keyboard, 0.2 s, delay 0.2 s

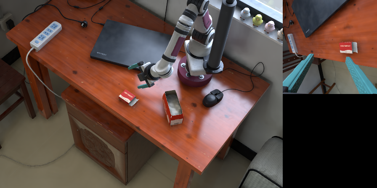R 9 1562 1114, -44 80 41, 46 59 -67, 80. Camera 1744, 2 84 55, 100 -2 0

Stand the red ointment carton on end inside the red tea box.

> d1 f20 s4 i14 q14 l6
